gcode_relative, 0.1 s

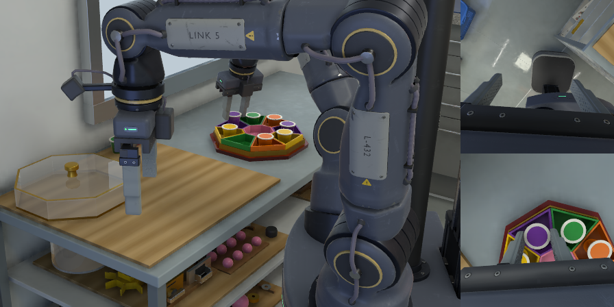R 313 -674 64, 14 -21 -97, -83 -55 0, 40. L 386 198 265, 0 0 -100, 0 -100 0, 110. Base. Camera 202 1103 705, 6 -92 -39, -100 -7 2

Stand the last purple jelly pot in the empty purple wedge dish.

T1 G91 G1 X0.0 Y0.0 Z0.0 A0.0 B0.0 C0.0 S35.0
